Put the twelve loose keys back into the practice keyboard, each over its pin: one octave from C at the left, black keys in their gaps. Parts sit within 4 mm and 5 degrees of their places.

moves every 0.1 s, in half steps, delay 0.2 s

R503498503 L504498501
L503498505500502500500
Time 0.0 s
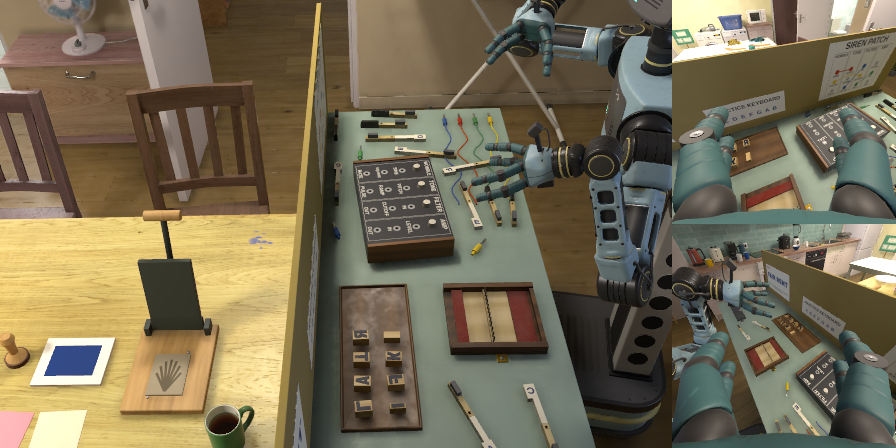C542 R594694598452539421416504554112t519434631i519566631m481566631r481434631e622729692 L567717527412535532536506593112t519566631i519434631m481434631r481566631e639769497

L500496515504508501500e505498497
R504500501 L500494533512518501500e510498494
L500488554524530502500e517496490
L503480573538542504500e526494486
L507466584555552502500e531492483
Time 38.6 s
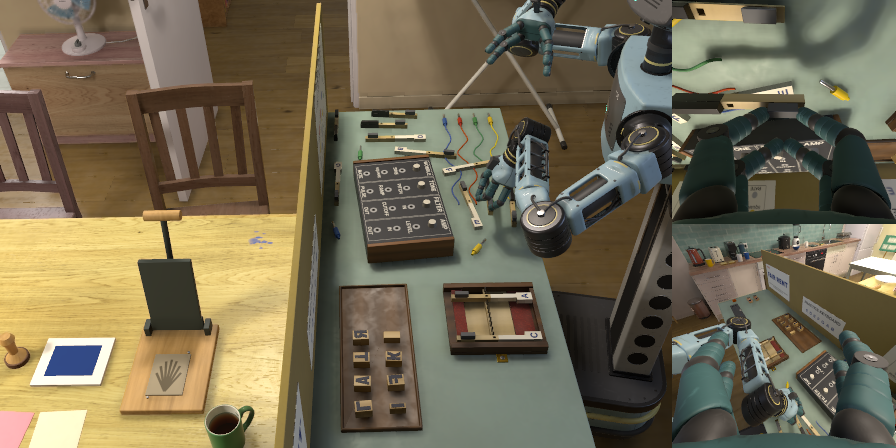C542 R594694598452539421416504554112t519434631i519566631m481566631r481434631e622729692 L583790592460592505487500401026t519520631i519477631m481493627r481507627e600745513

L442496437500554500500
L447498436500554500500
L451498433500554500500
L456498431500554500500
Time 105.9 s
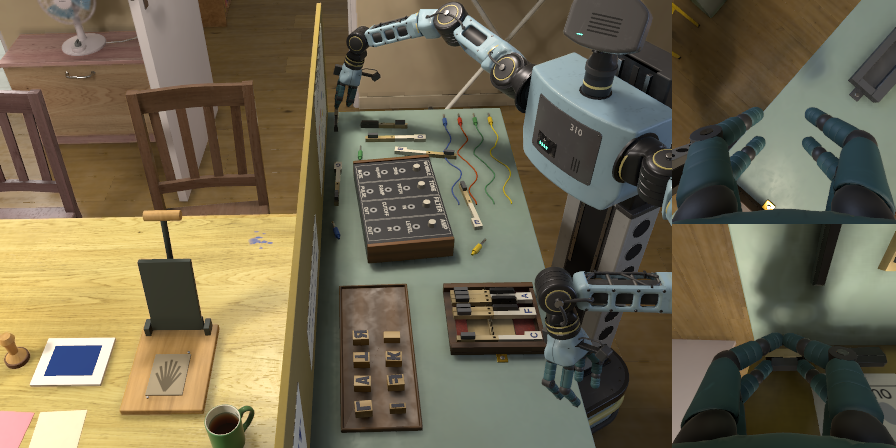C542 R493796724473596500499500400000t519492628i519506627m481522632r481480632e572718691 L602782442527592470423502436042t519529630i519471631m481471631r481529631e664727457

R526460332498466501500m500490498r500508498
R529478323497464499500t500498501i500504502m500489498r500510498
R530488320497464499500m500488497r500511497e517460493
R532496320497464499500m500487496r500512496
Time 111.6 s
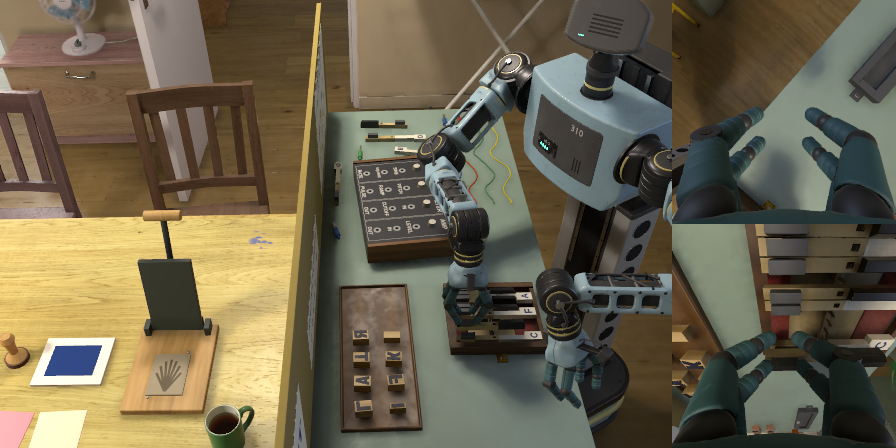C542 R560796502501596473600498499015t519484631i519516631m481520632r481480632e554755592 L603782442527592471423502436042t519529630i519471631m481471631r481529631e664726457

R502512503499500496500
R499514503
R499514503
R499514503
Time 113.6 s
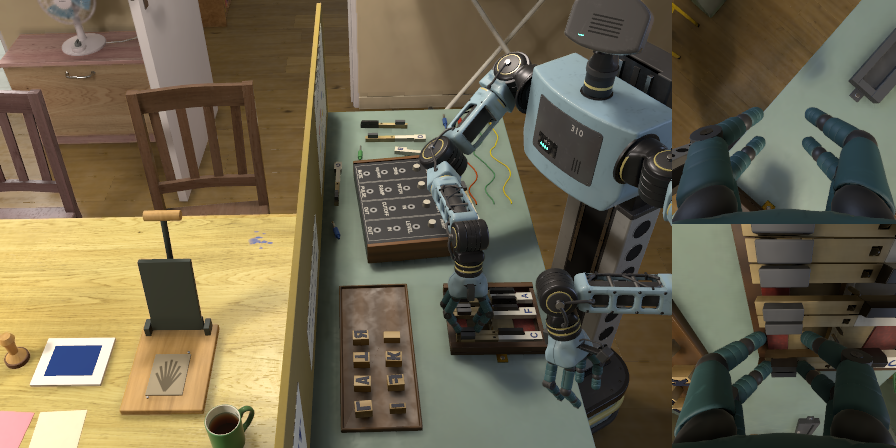C542 R560804502501596474600499499038t519472631i519527631m481521630r481480630e555758593 L603782442527592471423502436042t519529630i519471631m481471631r481529631e664726457

Rm500479490r500520491
Rm500481491r500519492
Rm500482492r500517493
Rm500483493r500516494
Rm500485494r500515495
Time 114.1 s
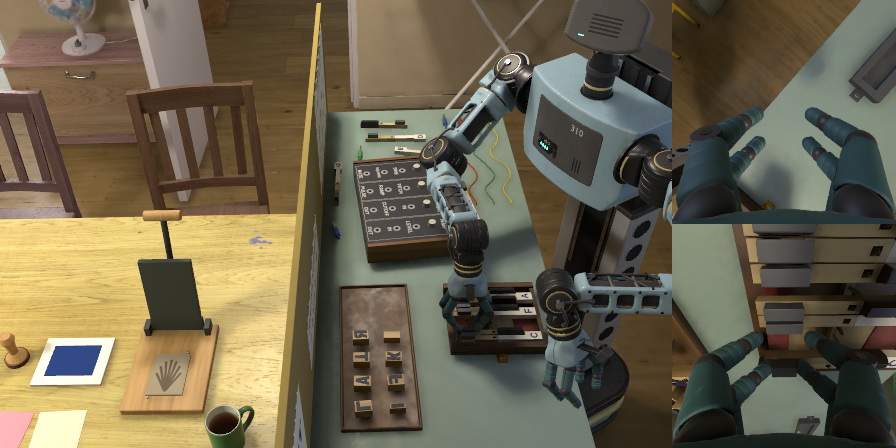C542 R560804502501596474600498499042t519471631i519529631m481521629r481479629e555758593 L603782442527592471423502436042t519529630i519471631m481471631r481529631e664726457

Rm500486495r500513496
Rm500487496r500512496
Rm500489497r500510497
Rm500490497r500509498
Rm500491498r500508498
Rm500493498r500506499
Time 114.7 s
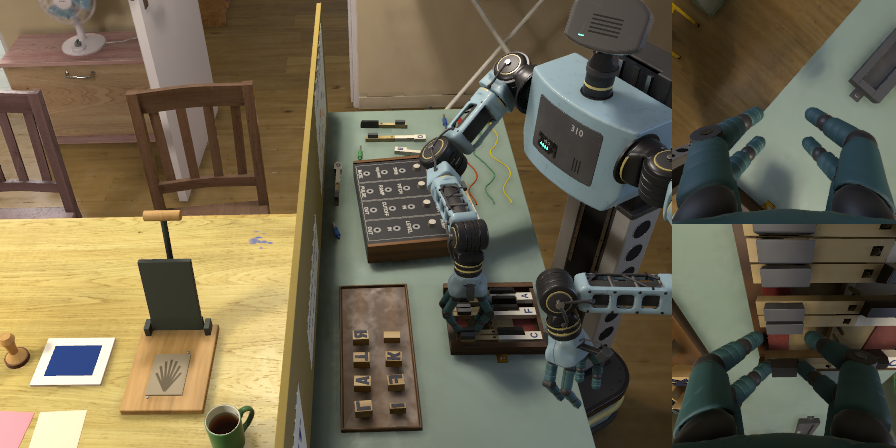C542 R560804502501596474600499499042t519471631i519529631m481522629r481479629e555758593 L603782442527592471423502436042t519529630i519471631m481471631r481529631e664726457

Rm500494499r500505499
Rm500495499r500504499
Rm500497500r500503500
Rm500498500r500501500
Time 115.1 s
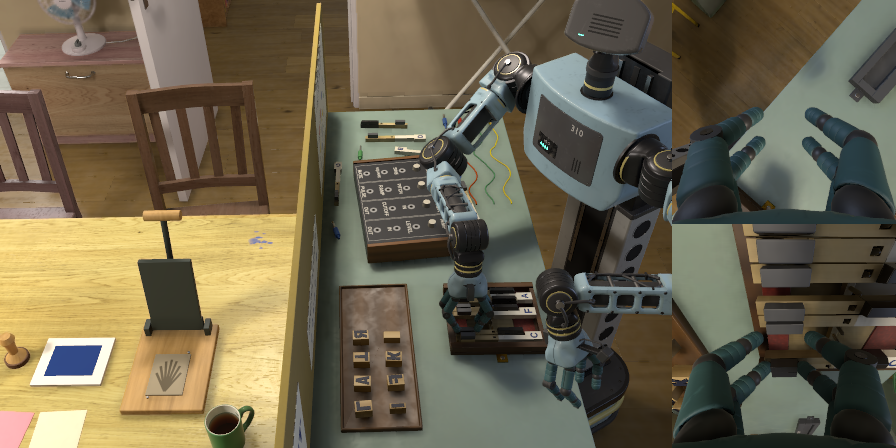C542 R560804502501596474600499499042t519471631i519529631m481522630r481478630e555758593 L603782442527592471423502436042t519529630i519471631m481471631r481529631e664726457

Rm500499500r500500501
Rm500501500r500499500
Rm500502500r500498500
Rm500503500r500497500
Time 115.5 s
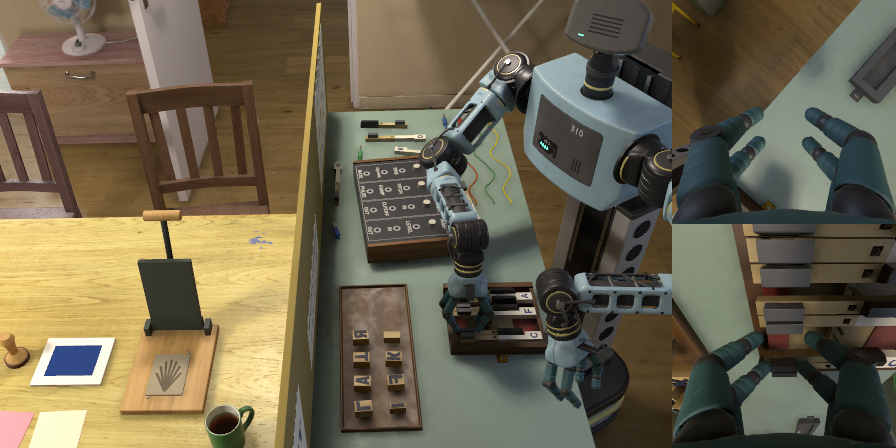C542 R560804502501596474600498499042t519471631i519529631m481523630r481476631e555758593 L603782442527592471423502436042t519529630i519471631m481471631r481529631e664726457

Rm500505501r500496501
Rm500505501r500496501
hold
Rr500498500
hold
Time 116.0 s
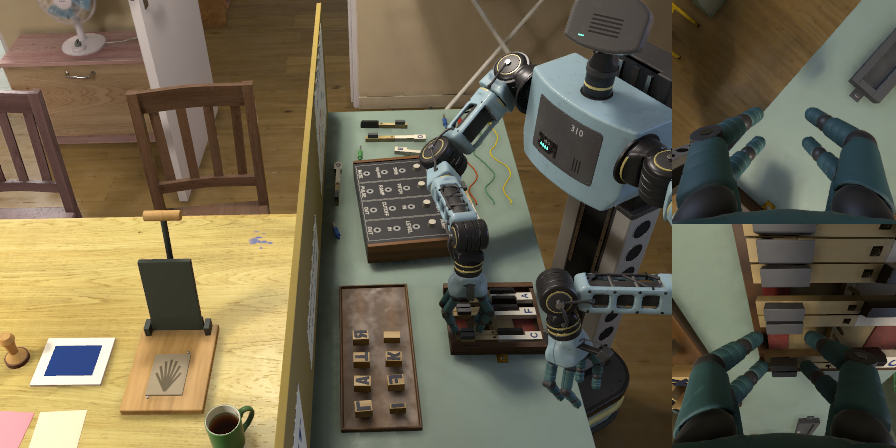C542 R560804502501596474600498499042t519471631i519529631m481527631r481473631e555758593 L603782442527592471423502436042t519529630i519471631m481471631r481529631e664726457

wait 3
R501490504
R501480509500502500500
R498460528501510502500
R494444552504522499500
R489432590509540499500
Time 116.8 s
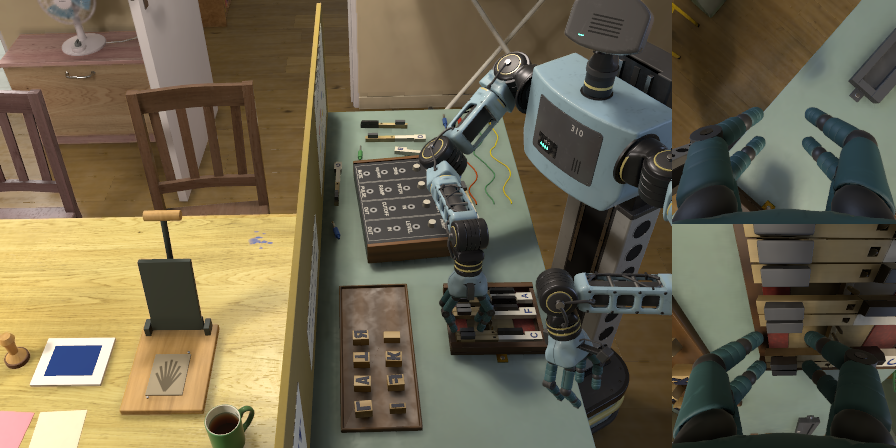C542 R560802502501596474600498498042t519471631i519529631m481529631r481471631e554757593 L603782442527592471423502436042t519529630i519471631m481471631r481529631e664726457

R484430625512558497500
R478438653517572496500e458506587
R474450668518580495500e447486604
R472468676519584492500e439460619
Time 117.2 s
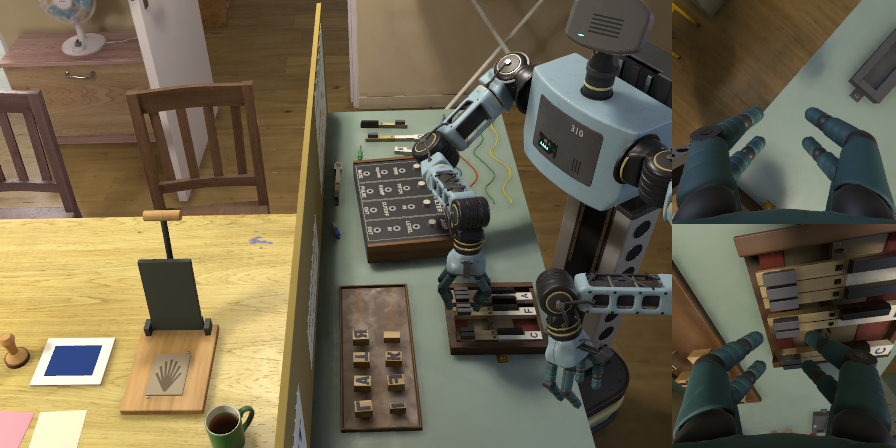C542 R558792516496597478597498477042t519471631i519529631m481529631r481471631e549758604 L603782442527592471423502436042t519529630i519471631m481471631r481529631e664726457

R469482678519584489500e438436632
R470492680519586485500e448430644
R469494678518586483500e471444648
R469496678515586483500
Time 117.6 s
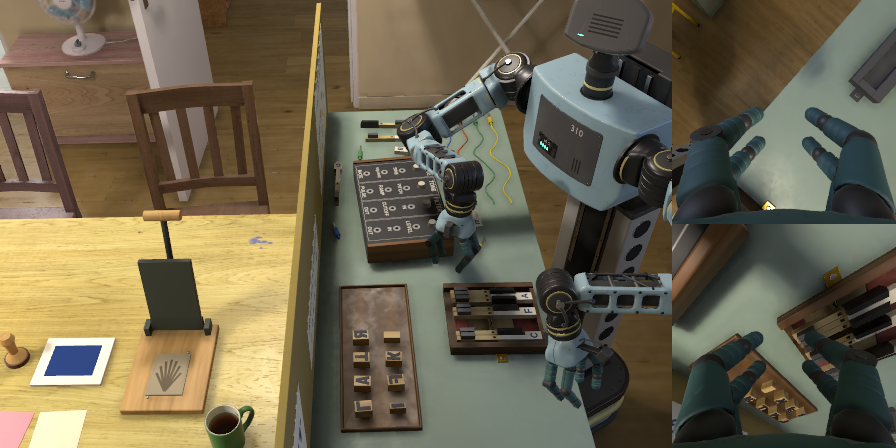C542 R554787539492599487581499441042t519471631i519529631m481529631r481471631e542754618 L603782442527592471423502436042t519529630i519471631m481471631r481529631e664726457

R466496678514586481500
R464496677511586480500
R462496676508586480500
R460496675505586479500
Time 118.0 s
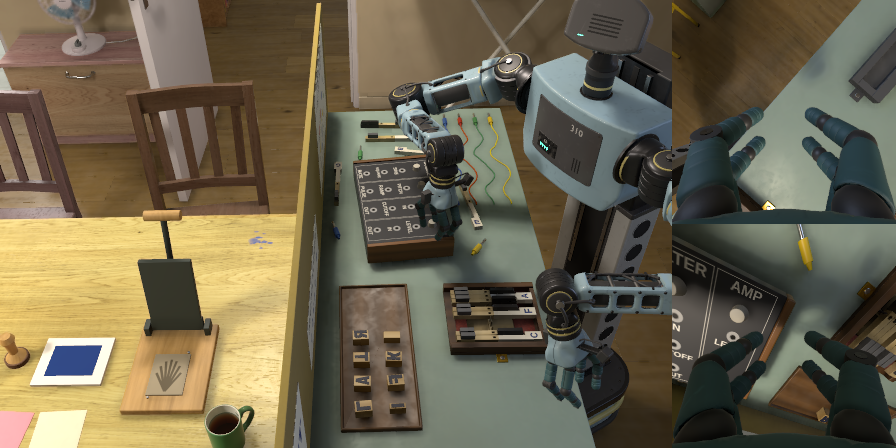C542 R549786567497600496546498411042t519471631i519529631m481529631r481471631e539747643 L603782442527592471423502436042t519529630i519471631m481471631r481529631e664726457

R458496676505586479500
R456496677503586479500
R456496677499586481500
R455496679498586482500
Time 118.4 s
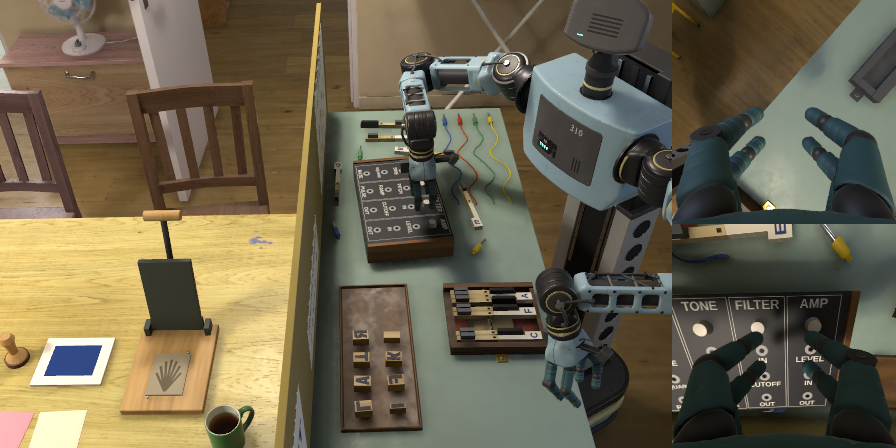C542 R543786594508600498501498400042t519471631i519529631m481529631r481471631e549738671 L603782442527592471423502436042t519529630i519471631m481471631r481529631e664726457

R454494677495584482500e625382577
R452494678493586483500e614398550
R450494679490586485500e603422534
R450496682489586488500
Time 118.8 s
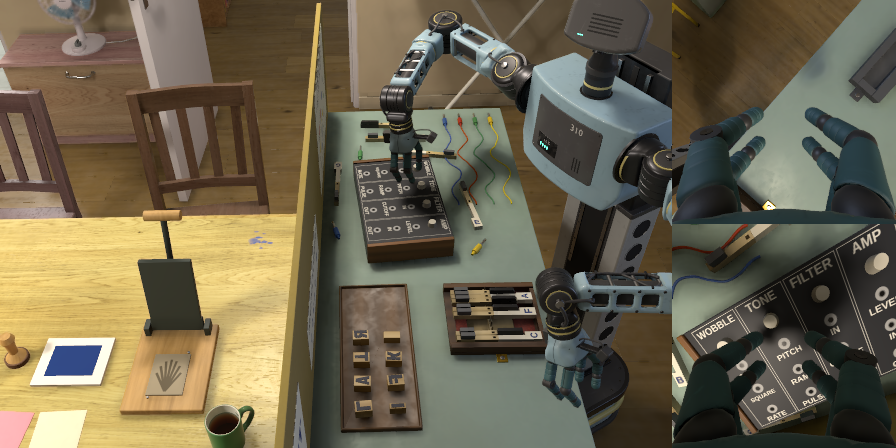C542 R536786622516598491456499410042t519471631i519529631m481529631r481471631e569719689 L603782442527592470423502436042t519529630i519471631m481471631r481529631e664727457

R451496684488584489500
R451502684486584490500
R453510682486582493500
R454524677487580495500
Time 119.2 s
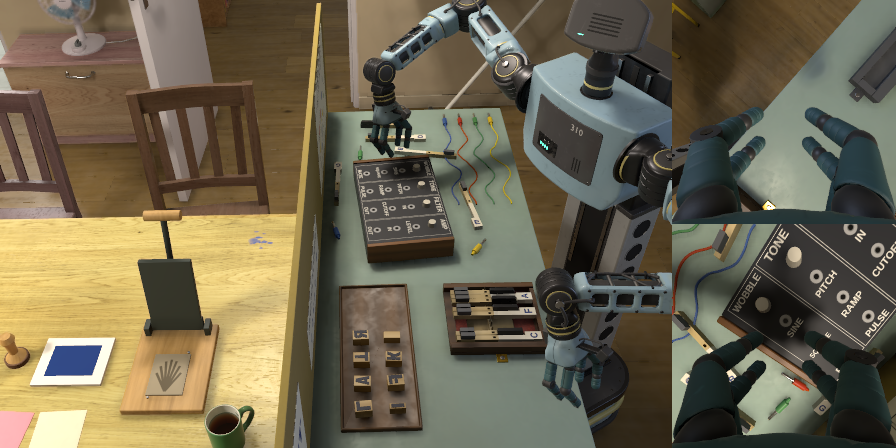C542 R528785649517596476420500440042t519471631i519529631m481529631r481471631e583708694 L603782442527592470423502436042t519529630i519471631m481471631r481529631e664726457

R457540667486576497500
R464552643489564498500
R473556613492550498500
R484548572496532501500
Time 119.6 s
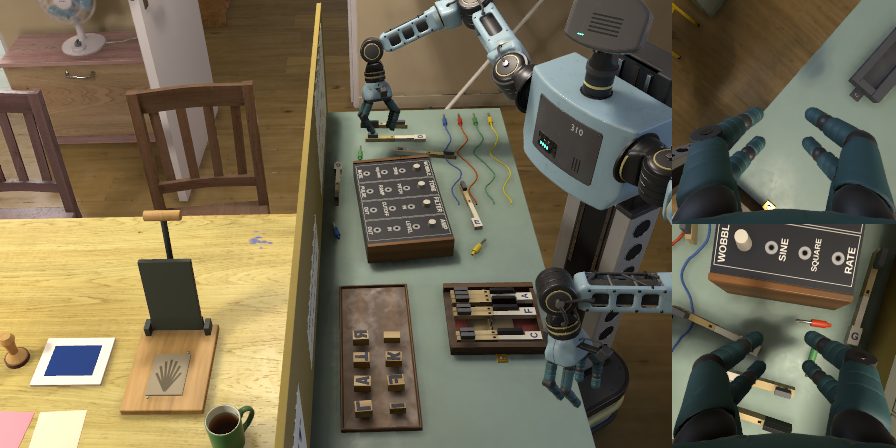C542 R519789680506592461401500485042t519471631i519529631m481529631r481471631e585709695 L602782442527592470423502436042t519529630i519471631m481471631r481529631e664726457

R492536537
R497522514500506500500
hold
hold
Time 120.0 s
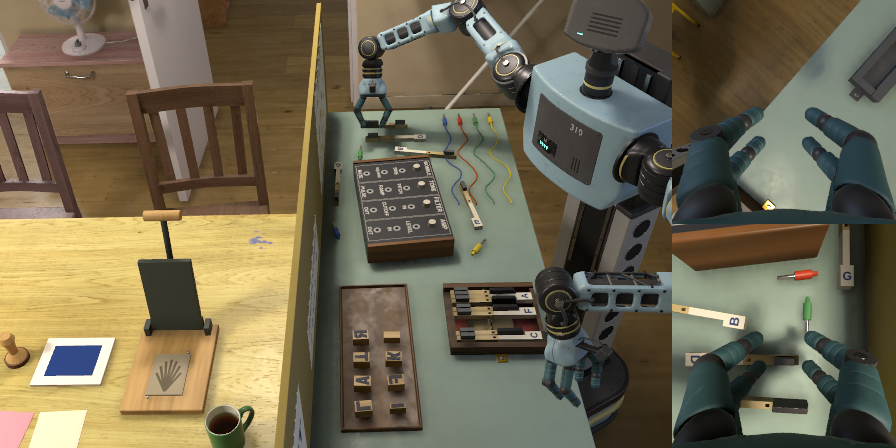C542 R516796692499590457400500503042t519471631i519529631m481529631r481471631e583713695 L602782442527592470423502436042t519529630i519471631m481471631r481529631e664726457

hold
hold
hold
hold
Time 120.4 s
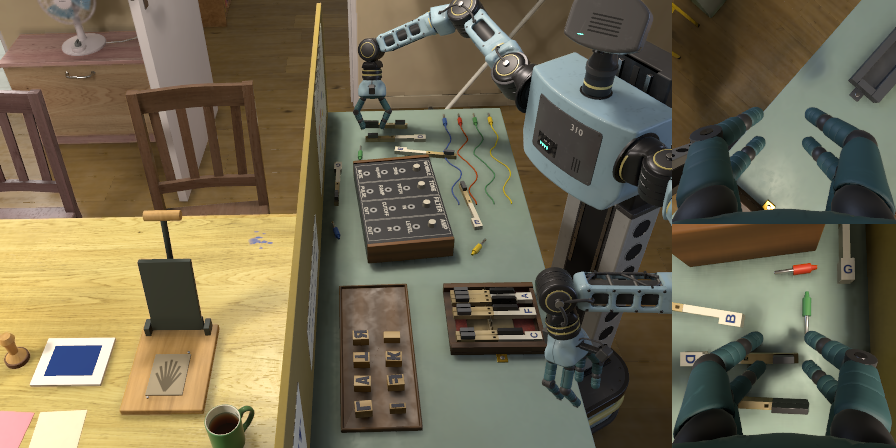C542 R515797692499590457400500504042t519471631i519529631m481529631r481471631e582713695 L602782442527592470423502436042t519529630i519471631m481471631r481529631e664726457

hold
R503498498
R504498495
hold
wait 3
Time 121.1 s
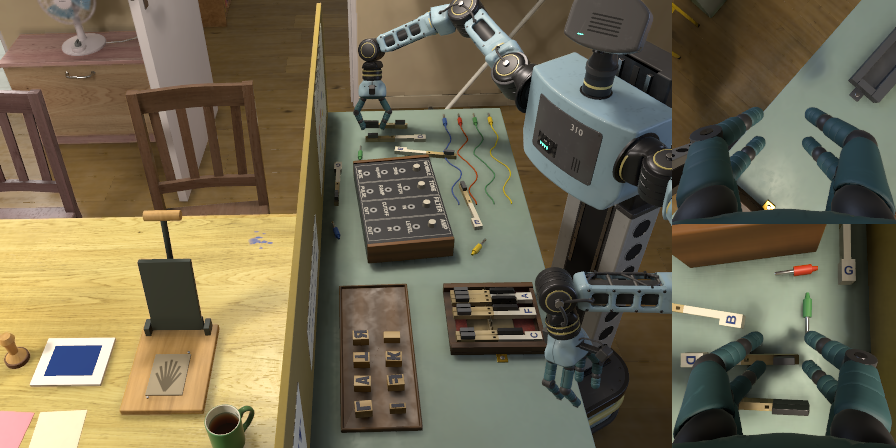C542 R516797692499590457400500504042t519471631i519529631m481529631r481471631e582713695 L602782442527592470423502436042t519529630i519471631m481471631r481529631e664726457

R502510499
R502520499
R502532499
R503538501
R503536501
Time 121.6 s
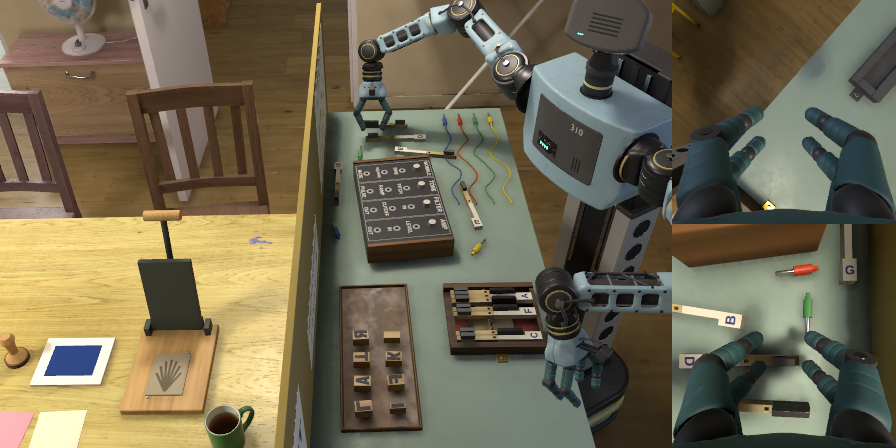C542 R516799692499590457400500504042t519471631i519529631m481529631r481471631e581714694 L602782442527592470423502436042t519529630i519471631m481471631r481529631e664726457

R502528499t500506500i500494500m500494500r500506500
R503518501t500503500i500497500m500498500r500502500
Rt500505499i500492498m500492498r500508498
Rt500505500i500494500m500495500r500505500
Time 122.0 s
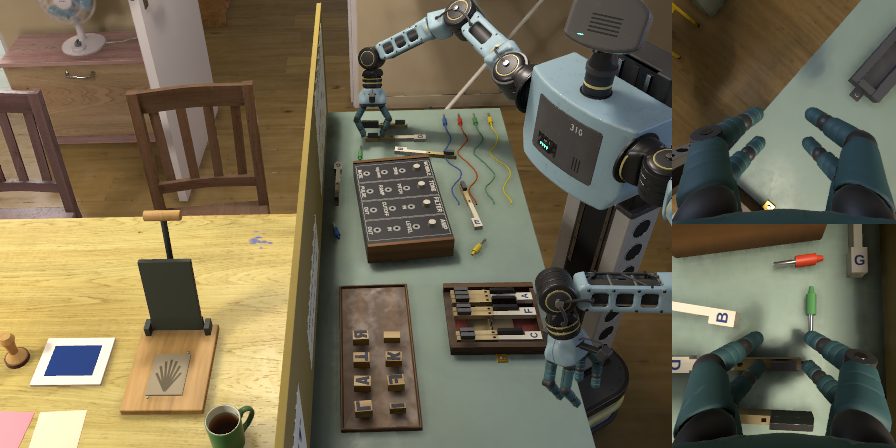C542 R516804692499590457400500504040t519472631i519528631m481528631r481472631e579716694 L602782442527592470423502436042t519529630i519471631m481471631r481529631e664726457

hold
R502500499t500504501i500496501m500502501r500499501
Rt500501500i500499500m500499500r500501500
Rt500503498i500495498m500493498r500507498
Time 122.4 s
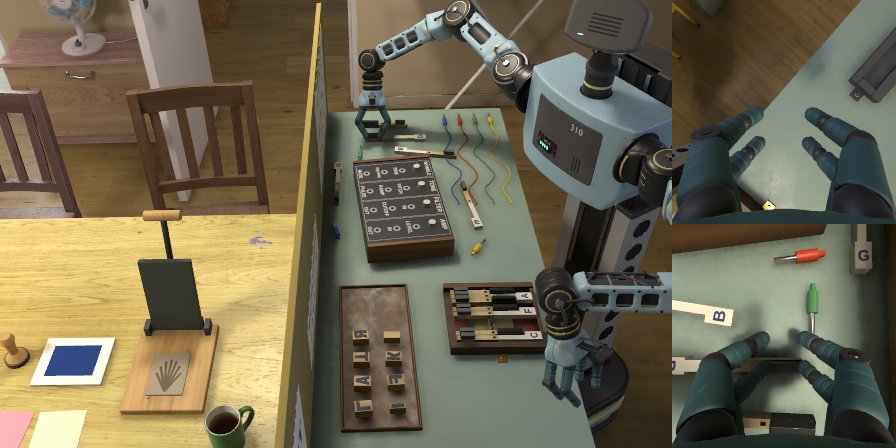C542 R516805692499590457400500504027t519478631i519521631m481523631r481477631e579716694 L602782442527592470423502436042t519529630i519471631m481471631r481529631e664726457

R502498499t500506497i500490496m500487496r500513496
R503492501t500508497i500487495m500484495r500515495
R503484501m500485495
R503472501i500495498
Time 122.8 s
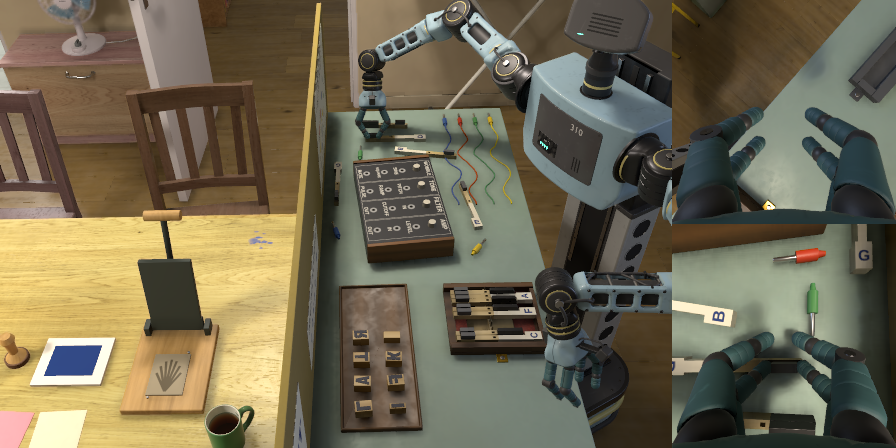C542 R516805692499590457400500504014t519484629i519514629m481522631r481478631e579716694 L602782442527592470423502436042t519529630i519471631m481471631r481529631e664726457

R502464499
R503462501
R503466501
R502476499
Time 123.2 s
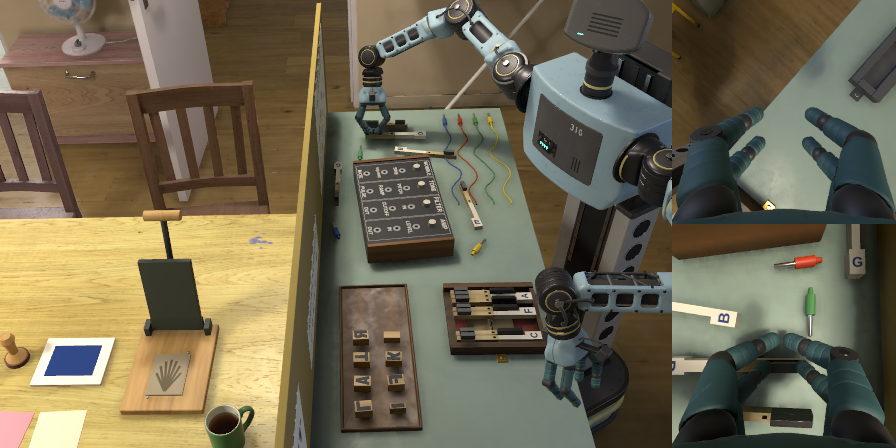C542 R516802692498591458400500504003t519488628i519507626m481521631r481478631e580715694 L602782442527592470423502436042t519529630i519471631m481471631r481529631e664726457

hold
hold
hold
R503498501
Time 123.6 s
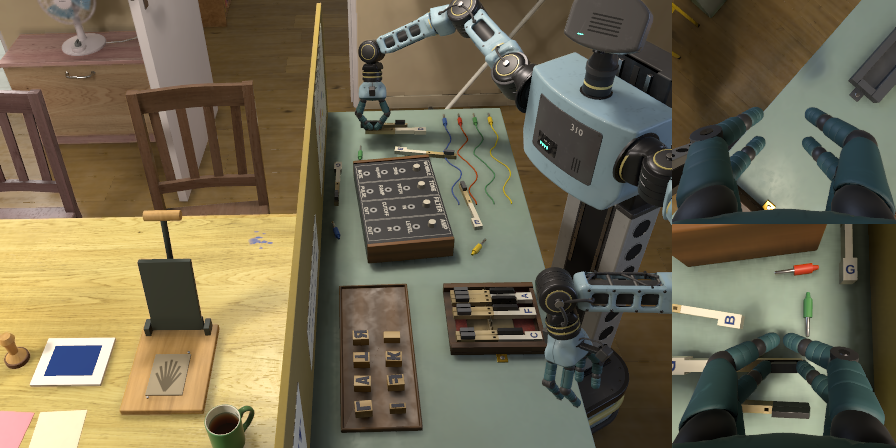C542 R516798692499590457400500504003t519488628i519507626m481521631r481478631e582713695 L602782442527592470423502436042t519529630i519471631m481471631r481529631e664726457

hold
R503496501
R503490498
R503480493
R503462476
R502444453
R500432415
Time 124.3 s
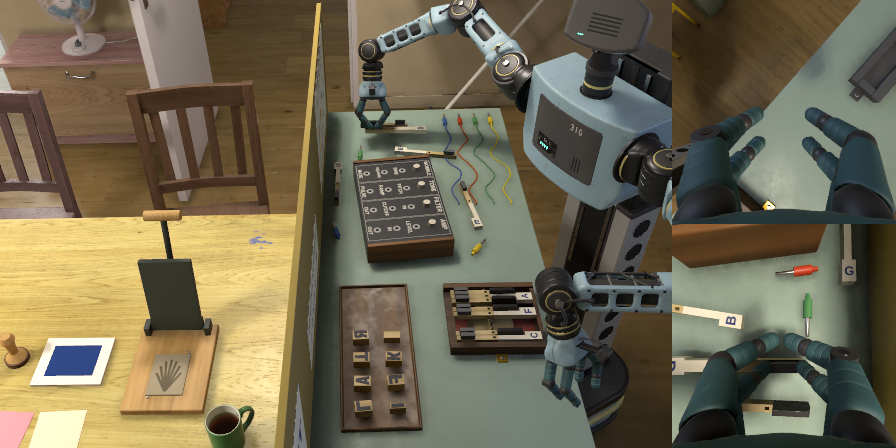C542 R516796691499591458400500504003t519488628i519507626m481521631r481478631e583712695 L602782442527592470423502436042t519529630i519471631m481471631r481529631e664726457

R501428381
R503432352
R508442337
R511458328
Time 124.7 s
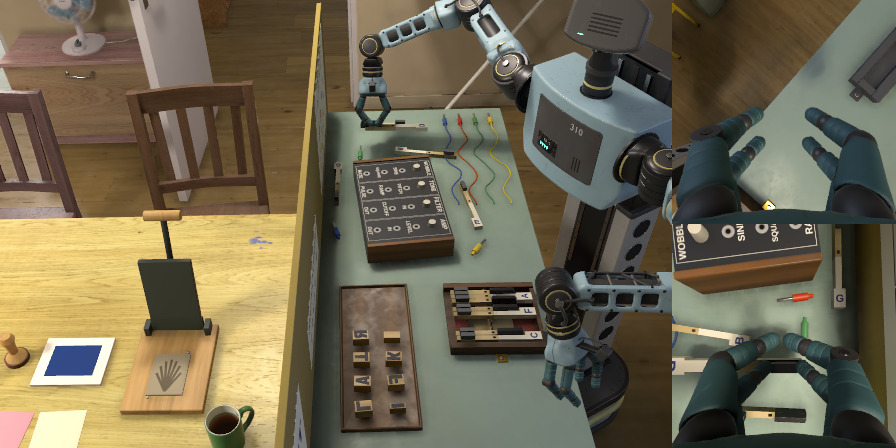C542 R515787678498591458400500504003t519488628i519507626m481521631r481478631e587707695 L602782442527592470423502436042t519529630i519471631m481471631r481529631e664726457

R514476326
R518488323
R519496325
R523498324
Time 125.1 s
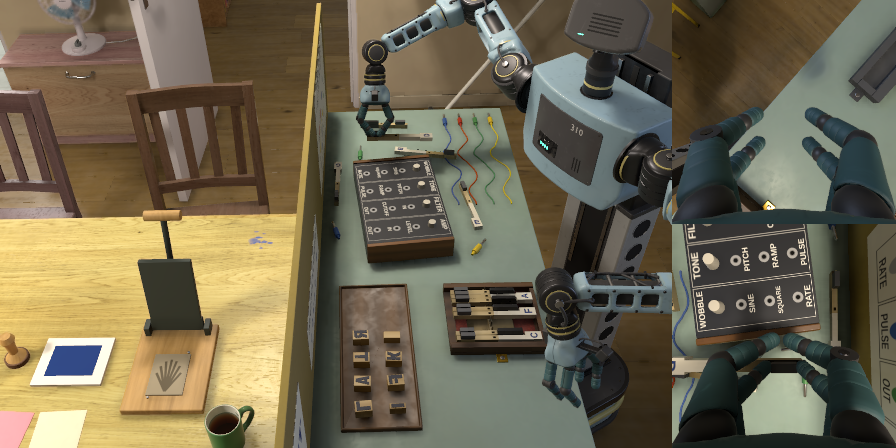C542 R517780652498591459400500504003t519488628i519507626m481521631r481478631e586705694 L602782442527592470423502436042t519529630i519471631m481471631r481529631e664726457

R526498325497498499500
R529498326
R531498326
R531498326
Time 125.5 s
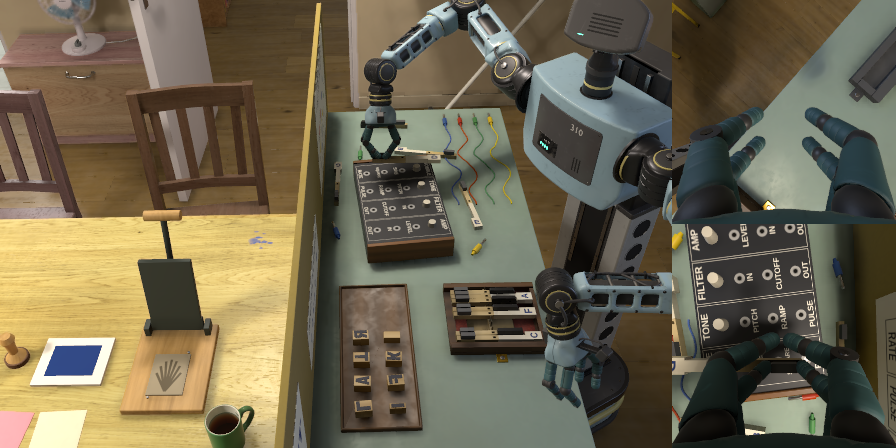C542 R520780624499591459400500503003t519488628i519507626m481521631r481478631e577710692 L602782442527592470423502436042t519529630i519471631m481471631r481529631e664726457

R534498327
R537498327
R541496329498500501500e397622398
R544496330e402610373
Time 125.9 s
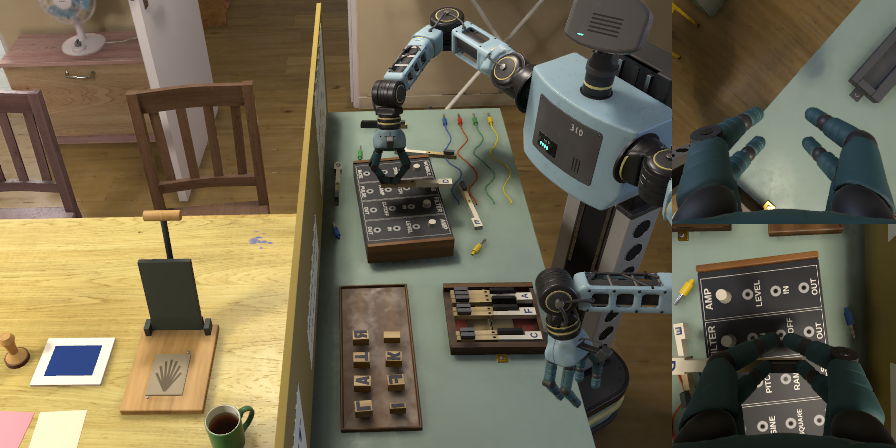C542 R525780597500591459400501502003t519488628i519507626m481521631r481478631e561727684 L602782442527592470423502436042t519529630i519471631m481471631r481529631e664726457

R546496330e410592358
R552498331e424578346
R555498332e437562337
R559498334e451546332
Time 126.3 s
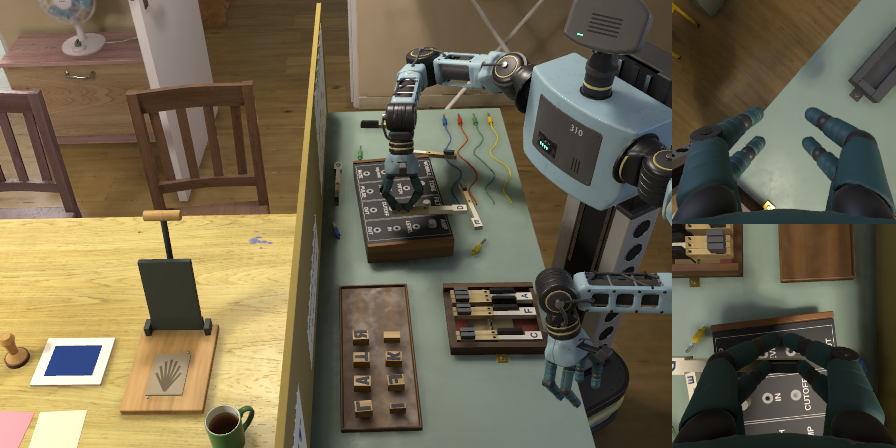C542 R530780574500591459400501503003t519488628i519507626m481521631r481478631e549741670 L602782442527592470423502436042t519529630i519471631m481471631r481529631e664726457

R560498336
R564498338
R567500338
R568504340
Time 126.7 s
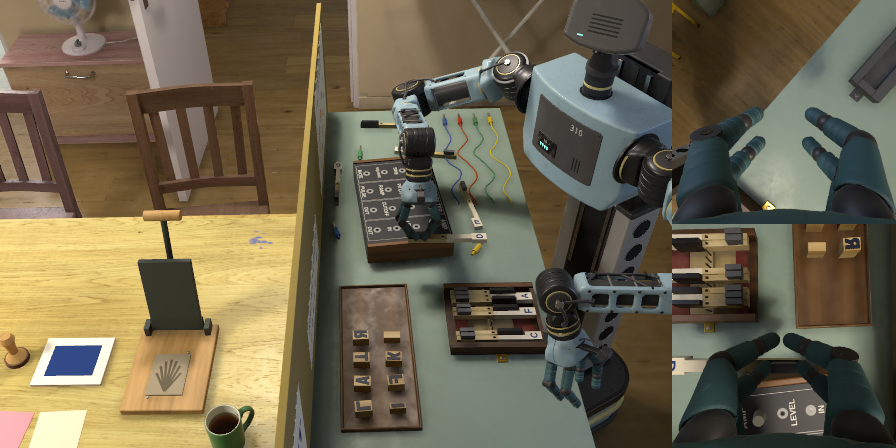C542 R539780544499591459400501503003t519488628i519507626m481521631r481478631e539750637 L603782442527592470423502436042t519529630i519471631m481471631r481529631e664726457

R570512343
R571526348498498501500e537498349
R569540356e547498364
R560552379e550500389
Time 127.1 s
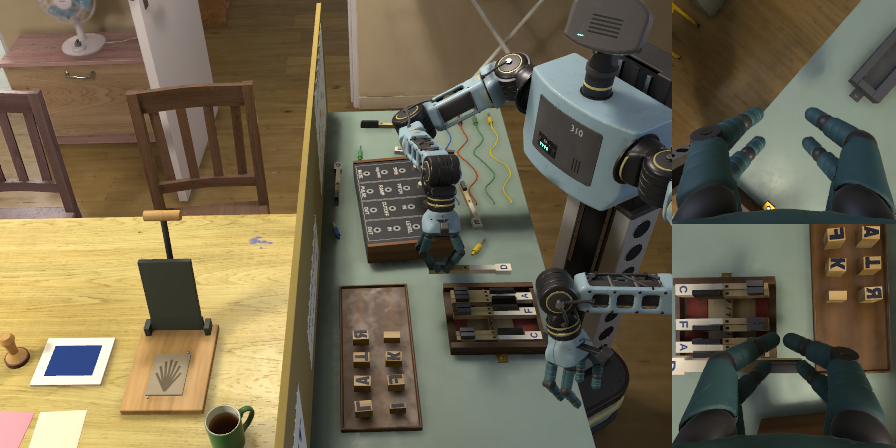C542 R548781521499591459400501503003t519488628i519507626m481521631r481478631e540751617 L603782442527592470423502436042t519529630i519471631m481471631r481529631e664726457

R548556407
R531550443
R517538472
hold
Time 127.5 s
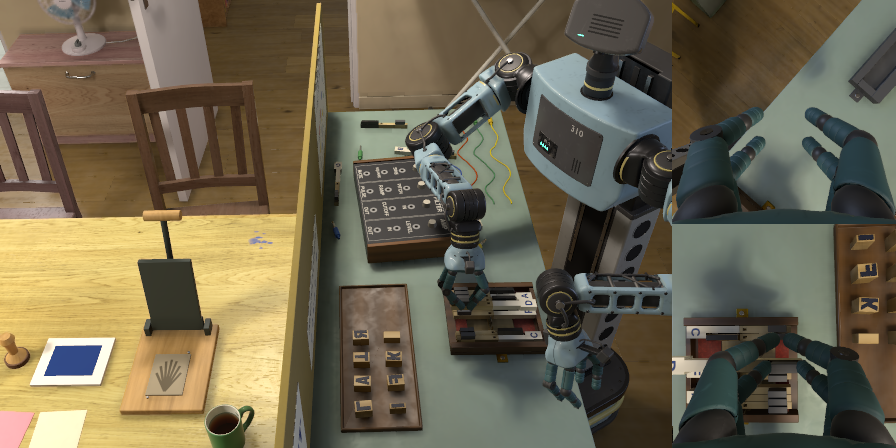C542 R558788500500591459400500502003t519488628i519507626m481521631r481478631e548751598 L603782442527592470423502436042t519529630i519471631m481471631r481529631e664726457

R502510499
hold
hold
hold
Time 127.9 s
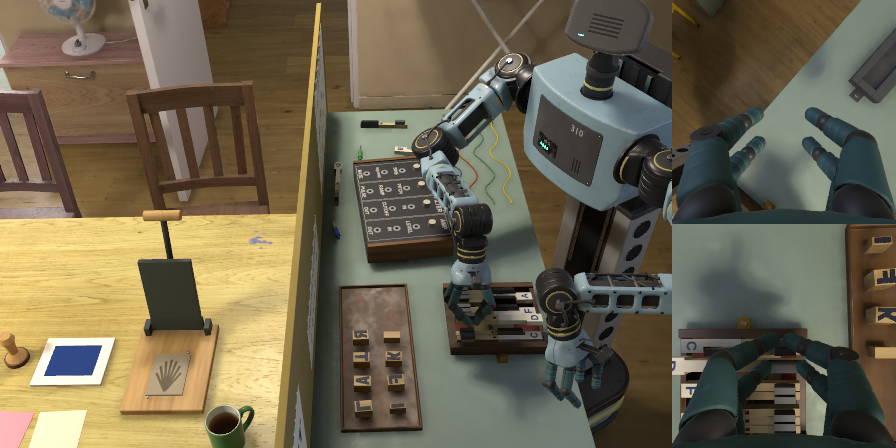C542 R560792496499591458400500502003t519488628i519507626m481521631r481478631e550752595 L603782442527592470423502436042t519529630i519471631m481471631r481529631e664726457

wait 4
R499500506
hold
hold
R501498504
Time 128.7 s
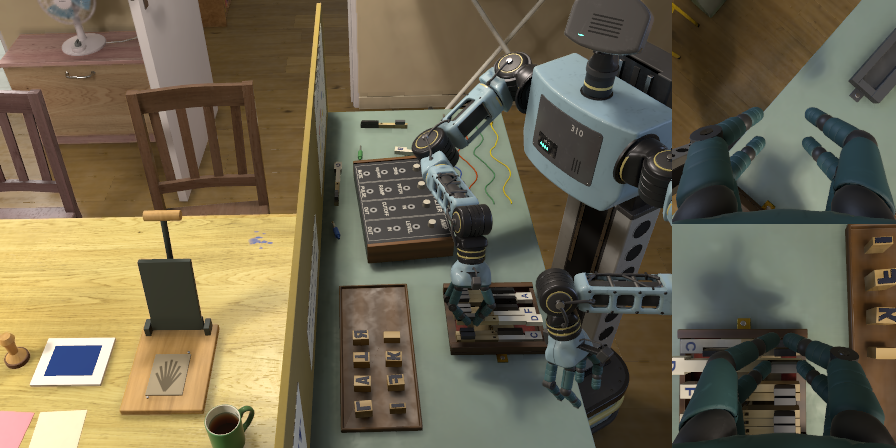C542 R560793496499591458400500502003t519488628i519507626m481521631r481478631e550752595 L603782442527592471423502436042t519529630i519471631m481471631r481529631e664726457

hold
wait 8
R499500503502500499500
R499504503501500497500
R499508503
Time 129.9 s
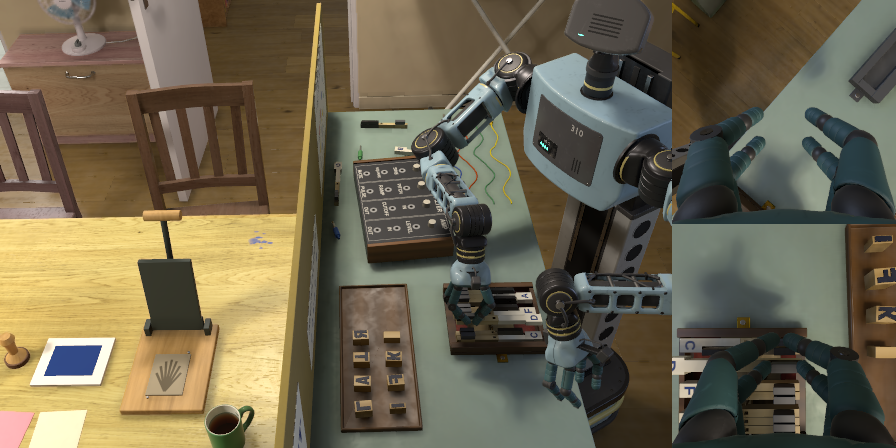C542 R560793497499591458400500502003t519488628i519507626m481521631r481478631e550752595 L603782442527592471423502436042t519529630i519471631m481471631r481529631e664726457

R501512502501500497500
R499512503501500497500
R499514503501500497500
R499514503
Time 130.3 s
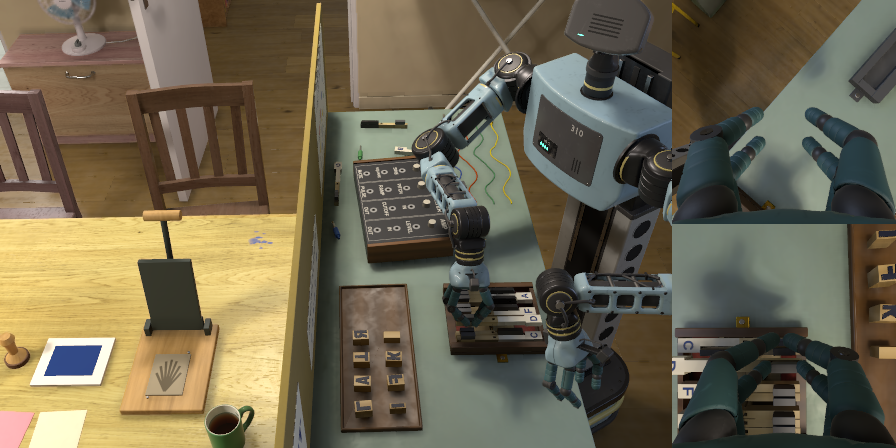C542 R560795497501591459400502502003t519488628i519507626m481521631r481478631e551753595 L603782442527592471423502436042t519529630i519471631m481471631r481529631e664726457

R499514503
R501514502
R502514503
R502512503
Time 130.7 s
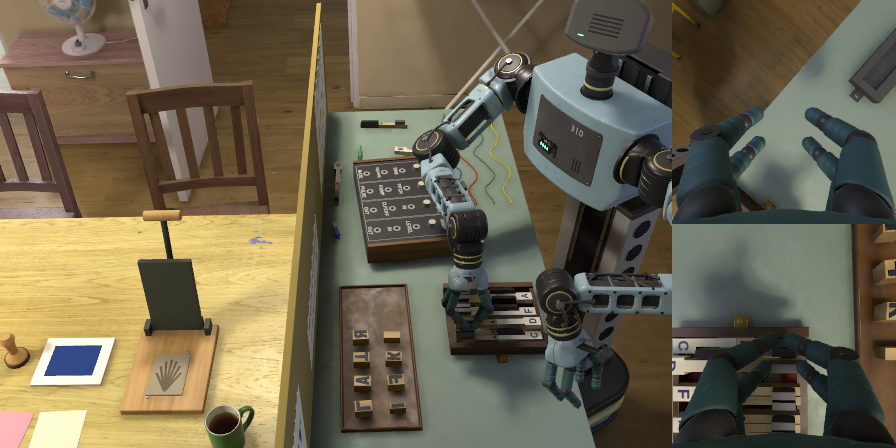C542 R560797497502591459400503502003t519488628i519507626m481521631r481478631e551754595 L603782442527592471423502436042t519529630i519471631m481471631r481529631e664726457

R502512503
R501512502499500503500
R503512501499500506500
R503510501
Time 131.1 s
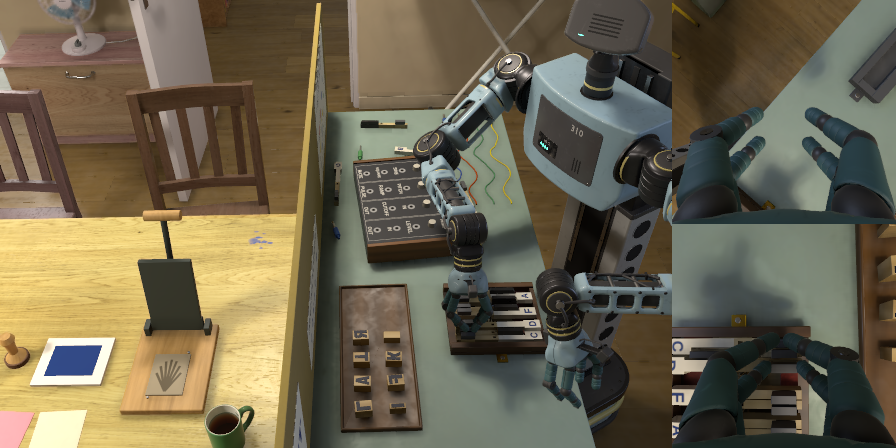C542 R560799497501591459400502502003t519488628i519507626m481521631r481478631e552755595 L603782442527592471423502436042t519529630i519471631m481471631r481529631e664726457

hold
hold
hold
hold
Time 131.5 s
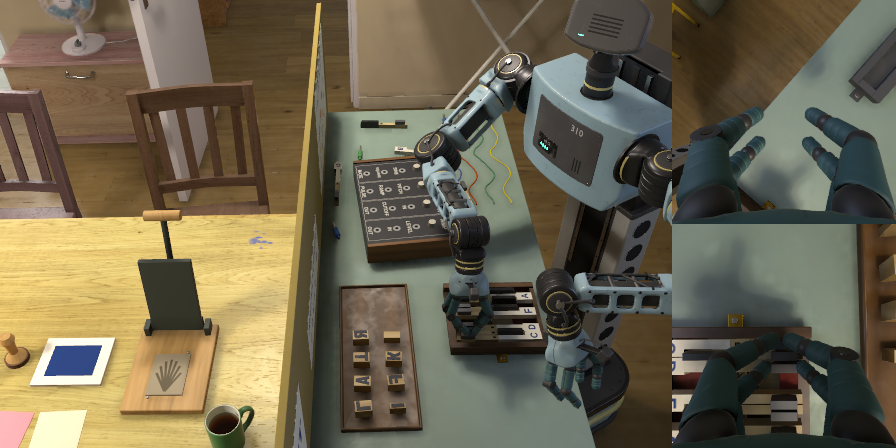C542 R560801496499591459400500502003t519488628i519507626m481521631r481478631e552755595 L603782442527592471423502436042t519529630i519471631m481471631r481529631e664726457

Rt500497501i500503502m500489497r500511497
Rt500491503i500511504m500497499r500504499
Rt500486503i500518504m500504500r500496500
Rt500488502i500517503m500506500r500494500
Rm500506500r500494500
Rm500503500r500497500
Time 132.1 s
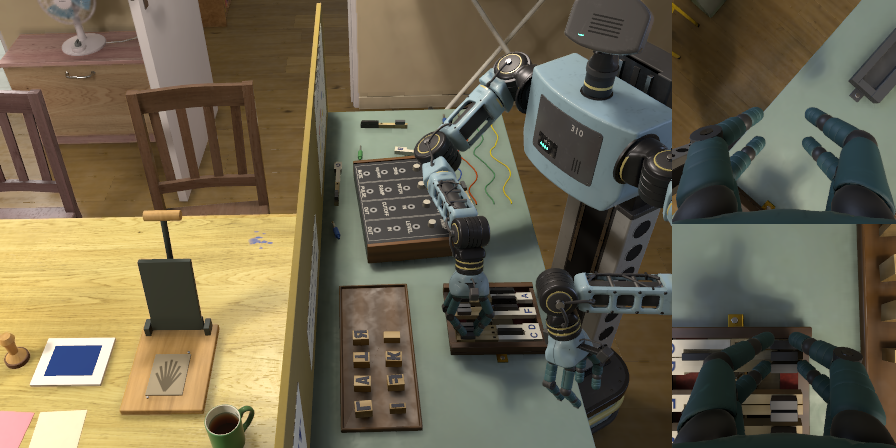C542 R560801496499591459400500502020t519480630i519516629m481523631r481477631e552756595 L603782442527592471423502436042t519529630i519471631m481471631r481529631e664726457

hold
Rt500497500i500503500m500502500r500498500
R501492504
R499482506t500498500
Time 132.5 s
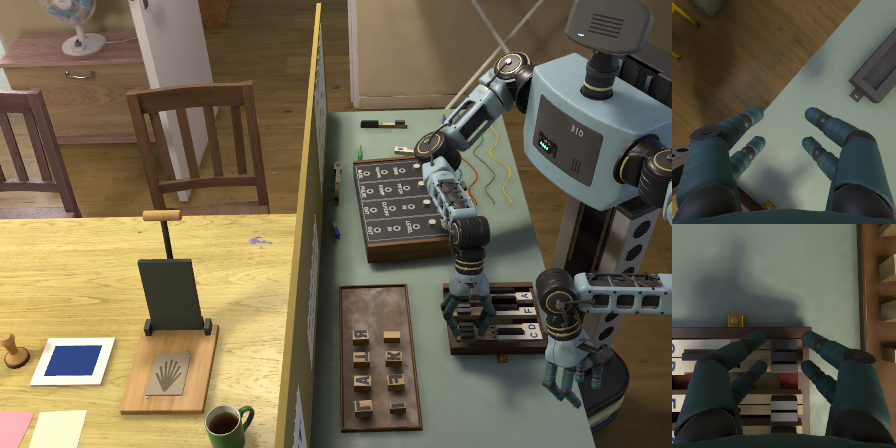C542 R560801496499591459400500502038t519473631i519527631m481527631r481472631e552756595 L603782442527592471423502436042t519529630i519471631m481471631r481529631e664726457

R491466516500506500500
R476448529501510502500
R456440552501516504500
R435438578501520509500e454478560
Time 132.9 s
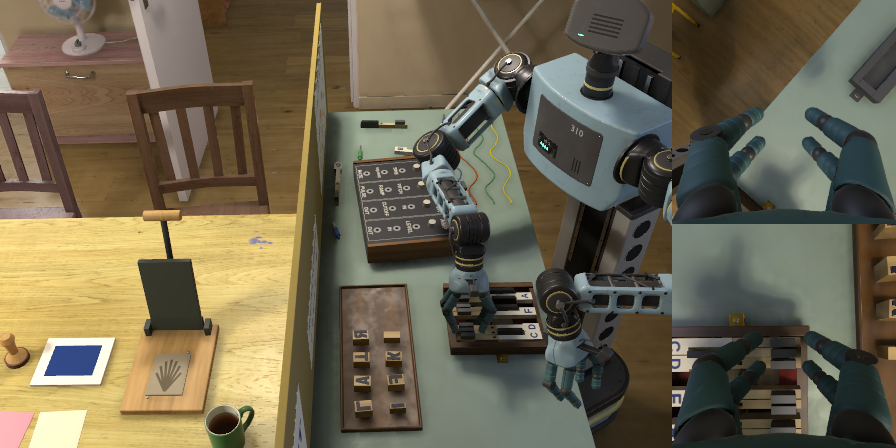C542 R559797498498591459400500504042t519471631i519529631m481529631r481471631e551754596 L603782442527592471423502436042t519529630i519471631m481471631r481529631e664726457

R420442603505520514500e449476581
R411446619508516519500e449472593
R408454628509510520500e455474601
R410466634510506522500e464476607
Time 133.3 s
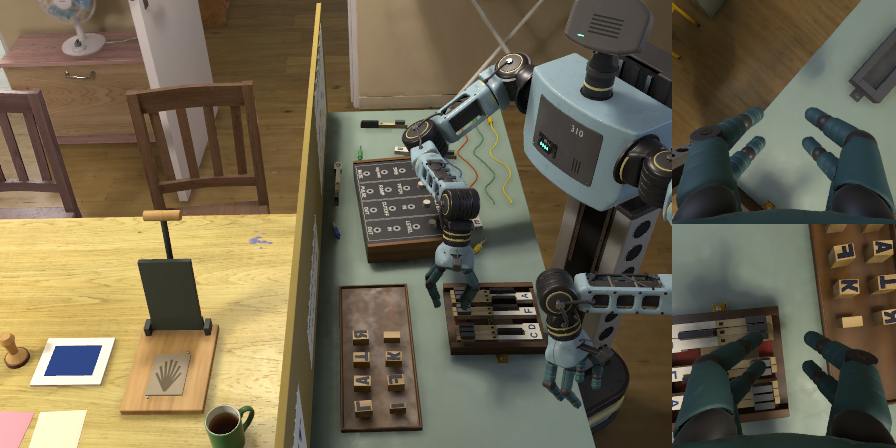C542 R549788509490591460401495513042t519471631i519529631m481529631r481471631e545752604 L603782442527592471423502436042t519529630i519471631m481471631r481529631e664726457

R415480638513504523500e472478611
R420490642516504520500
R424496644518504519500
R429498648520504518500
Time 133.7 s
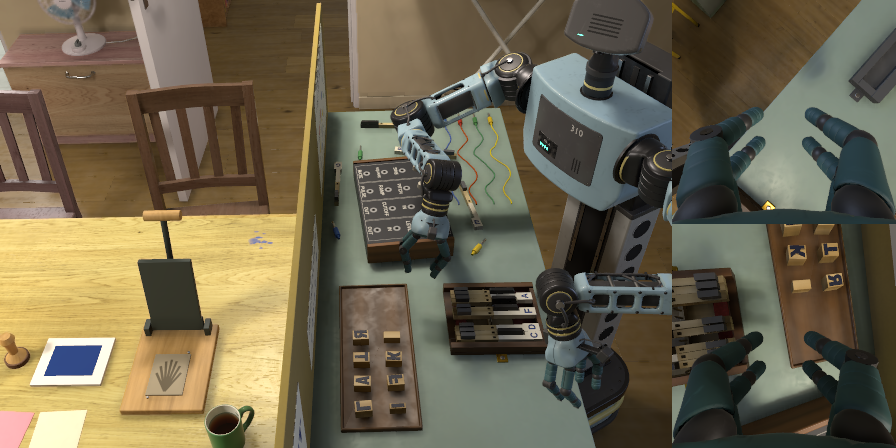C542 R533783532477591466403481516042t519471631i519529631m481529631r481471631e538748626 L603782442527592471423502436042t519529630i519471631m481471631r481529631e664726457

R434500649521502517500
R439500653523502516500e512468613
R445500654523502513500
R449500656525504512500
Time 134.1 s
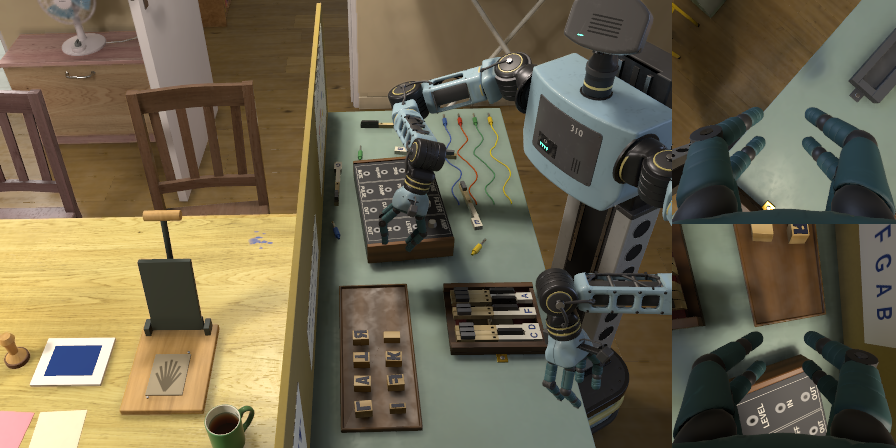C542 R523783552469591474405472515042t519471631i519529631m481529631r481471631e538746640 L603782442527592471423502436042t519529630i519471631m481471631r481529631e664726457

R455500657526504509500
R460502658526502509500
R467502661526502506500
R474500661527502504500
